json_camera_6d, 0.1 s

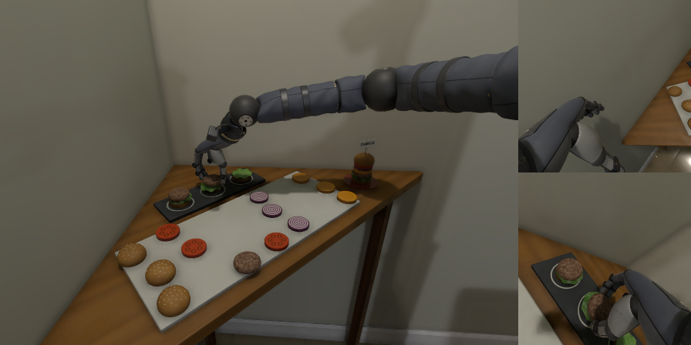R -130 12 811, 0 88 47, -87 -23 44, 48, tips 15 12 125, 24 75 125, 6 75 126, -9 41 62, -21 40 56. L -250 32 197, 1 88 47, 91 18 -36, 96, tips 15 12 123, 21 -106 124, 4 -106 125, -13 -107 122, -28 -104 102. Camera 443, -1 -88 -47
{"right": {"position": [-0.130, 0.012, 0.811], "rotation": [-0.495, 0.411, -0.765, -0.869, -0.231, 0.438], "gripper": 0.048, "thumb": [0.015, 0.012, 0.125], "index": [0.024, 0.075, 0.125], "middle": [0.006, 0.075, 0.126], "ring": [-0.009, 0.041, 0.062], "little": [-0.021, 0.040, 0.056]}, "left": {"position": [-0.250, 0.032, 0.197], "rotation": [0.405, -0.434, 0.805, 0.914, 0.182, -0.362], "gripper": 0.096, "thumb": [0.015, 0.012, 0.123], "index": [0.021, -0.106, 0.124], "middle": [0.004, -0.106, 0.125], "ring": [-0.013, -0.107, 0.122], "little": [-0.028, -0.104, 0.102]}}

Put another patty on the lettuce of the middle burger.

{"right": {"position": [-0.130, 0.014, 0.813], "rotation": [-0.495, 0.411, -0.765, -0.869, -0.231, 0.438], "gripper": 0.046, "thumb": [0.015, 0.012, 0.125], "index": [0.024, 0.075, 0.125], "middle": [0.006, 0.075, 0.126], "ring": [-0.010, 0.040, 0.062], "little": [-0.021, 0.040, 0.056]}, "left": {"position": [-0.250, 0.032, 0.197], "rotation": [0.404, -0.434, 0.805, 0.915, 0.181, -0.361], "gripper": 0.096, "thumb": [0.015, 0.012, 0.123], "index": [0.021, -0.106, 0.124], "middle": [0.004, -0.106, 0.125], "ring": [-0.013, -0.107, 0.122], "little": [-0.028, -0.104, 0.102]}}
